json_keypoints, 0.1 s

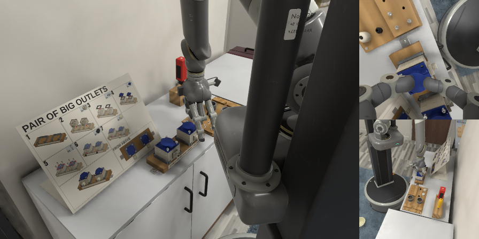R 441 205 113, 0 0 -100, -96 -30 0, 12, tips 0 -19 157, 30 121 160, 0 16 159, -30 121 160. Base. Camera -336 336 674, 81 -8 -58, -10 -99 -1
{"arm": {"points": [441.2, 204.9, 232.7, 456.1, 209.8, 112.7, 425.4, 200.3, 112.8], "thumb": [0.0, -19.1, 157.0], "index": [30.3, 120.7, 160.1], "middle": [0.0, 16.3, 158.8], "ring": [-30.3, 120.8, 159.8]}, "base": [0.0, 0.0, 0.000]}

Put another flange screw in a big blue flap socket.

{"arm": {"points": [489.0, 166.0, 214.3, 505.1, 171.0, 94.3, 473.0, 161.1, 94.3], "thumb": [0.0, -19.3, 158.2], "index": [30.3, 125.1, 156.9], "middle": [0.0, 17.4, 159.9], "ring": [-30.3, 124.4, 156.6]}, "base": [0.1, 0.0, 0.000]}
